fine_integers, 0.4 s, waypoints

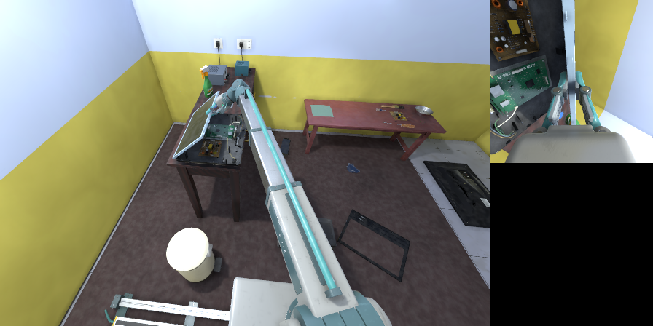R 915 458 954, -1 76 -65, 0 65 76, 10. Base. Head 6 49. Camera 34 178 1575, 65 6 -75, 10 -100 0
91460,45758,95374,89,-28473,-13010,1025,0,0,0,990,8517

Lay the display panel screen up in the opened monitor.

91338,39674,88033,62,-25307,-18620,0,1,-13,-2,981,8526
